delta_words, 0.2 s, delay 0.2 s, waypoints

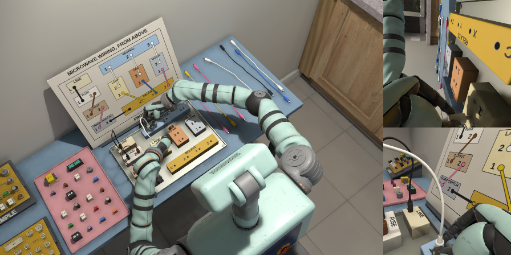R -244 1228 677, -26 76 -60, -94 -6 33, 1, tips 14 30 104, 14 49 105, 5 38 52. L -198 1228 601, -35 75 56, -74 15 -65, 1, tips 13 -30 103, 14 -50 105, 5 -38 53. Base. Camera 1289, -6 88 47, 100 6 0

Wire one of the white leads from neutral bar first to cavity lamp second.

R down 3 tipright 1 close 1t501514495i502486495m501500501 L left 2 down 2 tipaway 0 close 1t502491497i501509497m500500500 B500500500
